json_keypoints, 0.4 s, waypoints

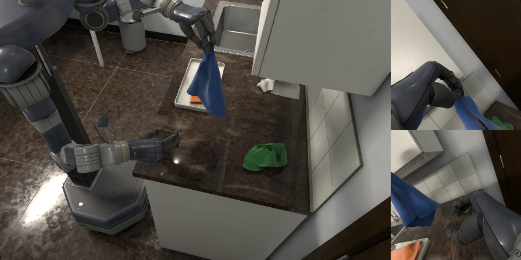R 483 -176 1101, 29 89 -35, 95 -24 18, 37, tips 15 21 124, 24 73 125, 6 73 125, -10 40 66, -21 39 59. L 557 -14 1312, 63 -33 -71, -61 36 -71, 0, tips 16 -44 122, 23 -54 125, 7 -55 125, -10 -43 56, -22 -42 51. Base. Camera 658 -655 1761, -11 61 -79, 97 23 3
{"right": {"points": [447.6, -282.8, 1143.4, 455.6, -169.0, 1096.3, 510.0, -183.0, 1106.4], "thumb": [15.4, 20.8, 124.5], "index": [23.6, 72.8, 125.3], "middle": [6.4, 72.8, 125.3], "ring": [-9.8, 40.1, 65.8], "little": [-21.5, 38.7, 59.4]}, "left": {"points": [481.6, 25.6, 1396.2, 550.9, -10.3, 1304.4, 563.1, -17.4, 1318.6], "thumb": [16.3, -44.1, 121.8], "index": [22.8, -53.9, 124.5], "middle": [6.6, -55.1, 124.5], "ring": [-10.0, -43.2, 55.8], "little": [-21.9, -41.8, 50.9]}, "base": [0.0, 0.0, 0.000]}

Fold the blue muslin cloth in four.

{"right": {"points": [416.3, -266.4, 1127.8, 451.8, -151.7, 1102.0, 497.4, -175.2, 1114.5], "thumb": [15.4, 21.9, 124.5], "index": [23.6, 70.6, 125.2], "middle": [6.4, 71.2, 125.3], "ring": [-9.8, 40.1, 65.6], "little": [-21.3, 38.6, 59.4]}, "left": {"points": [482.0, 10.6, 1409.7, 550.5, -17.3, 1314.7, 564.0, -23.2, 1328.3], "thumb": [17.0, -52.7, 118.4], "index": [21.7, -48.5, 122.5], "middle": [5.7, -49.3, 121.2], "ring": [-10.1, -43.5, 55.6], "little": [-21.5, -41.8, 50.9]}, "base": [-0.2, 0.0, 0.000]}
